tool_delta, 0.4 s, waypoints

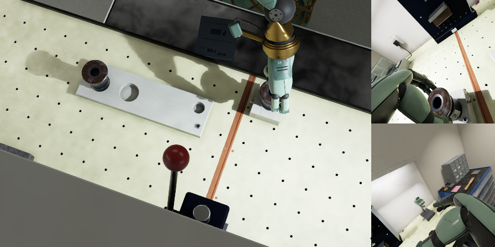R -70 742 710, 17 36 -92, -98 9 -15, 81, tips 13 -10 103, 18 89 104, 3 90 105. L 139 1096 378, 0 100 0, -18 0 98, 49, tips 12 -4 104, 18 -66 105, 3 -65 105. Camera 1182, -3 96 28, 100 3 0

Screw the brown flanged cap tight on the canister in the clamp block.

R500500499500500500500 L503496499494499499479t502465493i499522495m500512497
